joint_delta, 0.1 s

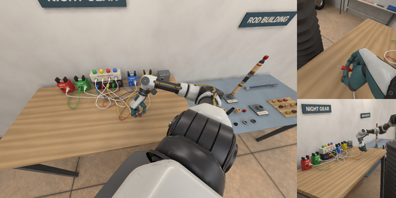R joints -7 64 115 104 -79 -36, 298 -303 62, -37 18 -91, 45 89 -1, 1, tips 18 35 106, 19 56 108, 6 45 63, -10 43 56, -22 42 51. Torso joints 378. Base. Head -51 49. Camera 48 -67 627, 40 -51 -76, -78 -62 1

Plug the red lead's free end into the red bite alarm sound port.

R510468524448535577499t500511494i502490495m500499501r500500500l500500500 B500500500
